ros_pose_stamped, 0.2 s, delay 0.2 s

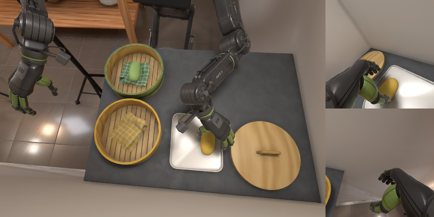R 692 -242 240, 23 -9 -97, 90 -35 25, 70, tips 15 4 124, 21 89 125, 4 89 125, -12 90 121, -27 91 109. L 672 318 91, 20 4 -98, -33 -94 -11, 76, tips 15 -1 125, 21 -92 125, 4 -92 125, -13 -93 121, -27 -94 107. Base. Camera 803 195 742, -31 -11 -94, -22 98 -4
right_pose: {position: {x: 0.6915, y: -0.2422, z: 0.2405}, orientation: {x: 0.817, y: 0.563, z: 0.073, w: 0.102}}
right_gripper: {position: 0.0701}
right_thumb: {thumb_x: 0.0145, thumb_y: 0.0040, thumb_z: 0.1240}
right_index: {index_x: 0.0214, index_y: 0.0887, index_z: 0.1252}
right_middle: {middle_x: 0.0040, middle_y: 0.0894, middle_z: 0.1253}
right_ring: {ring_x: -0.0124, ring_y: 0.0896, ring_z: 0.1213}
right_little: {little_x: -0.0274, little_y: 0.0912, little_z: 0.1085}
left_pose: {position: {x: 0.6716, y: 0.3180, z: 0.0913}, orientation: {x: -0.979, y: 0.174, z: -0.097, w: 0.037}}
left_gripper: {position: 0.0760}
left_thumb: {thumb_x: 0.0146, thumb_y: -0.0011, thumb_z: 0.1246}
left_index: {index_x: 0.0207, index_y: -0.0920, index_z: 0.1255}
left_middle: {middle_x: 0.0036, middle_y: -0.0923, middle_z: 0.1250}
left_ring: {ring_x: -0.0128, ring_y: -0.0929, ring_z: 0.1211}
left_little: {little_x: -0.0272, little_y: -0.0938, little_z: 0.1075}
base: {forward: 0.0000, left: 0.0000, turn_left: 0.000}

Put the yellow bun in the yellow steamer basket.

right_pose: {position: {x: 0.6915, y: -0.2423, z: 0.2405}, orientation: {x: 0.817, y: 0.563, z: 0.073, w: 0.102}}
right_gripper: {position: 0.0696}
right_thumb: {thumb_x: 0.0146, thumb_y: 0.0041, thumb_z: 0.1241}
right_index: {index_x: 0.0214, index_y: 0.0889, index_z: 0.1251}
right_middle: {middle_x: 0.0041, middle_y: 0.0890, middle_z: 0.1251}
right_little: {little_x: -0.0274, little_y: 0.0919, little_z: 0.1085}
left_pose: {position: {x: 0.6741, y: 0.3180, z: 0.0727}, orientation: {x: -0.995, y: 0.002, z: -0.101, w: 0.004}}
left_gripper: {position: 0.0765}
left_thumb: {thumb_x: 0.0146, thumb_y: -0.0008, thumb_z: 0.1245}
left_index: {index_x: 0.0206, index_y: -0.0922, index_z: 0.1255}
left_middle: {middle_x: 0.0037, middle_y: -0.0924, middle_z: 0.1250}
left_ring: {ring_x: -0.0127, ring_y: -0.0931, ring_z: 0.1211}
left_little: {little_x: -0.0272, little_y: -0.0939, little_z: 0.1074}
base: {forward: -0.0001, left: -0.0002, turn_left: -0.001}
